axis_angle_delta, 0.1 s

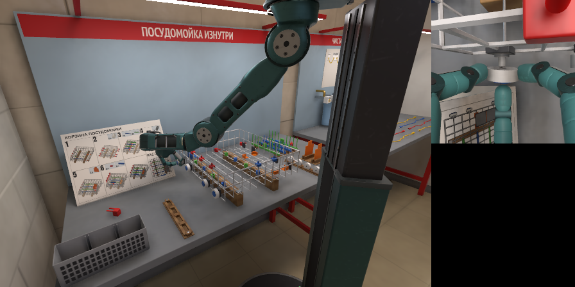R 548 -216 74, -16 -49 -86, -22 86 -45, 23, tips 0 -26 152, 22 12 152, -7 4 146. Base. Camera 111 631 505, 25 -91 -34, -97 -25 -4

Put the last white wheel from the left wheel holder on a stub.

position: -0.2 0.0 0.2; rotation: 0.66 -0.27 0.70 5.7; gripper: 0.8; thumb: 0.0 1.3 -0.5; index: -1.6 -0.9 -0.8; middle: 0.0 0.0 0.0
base: 0.0 0.0 0.0
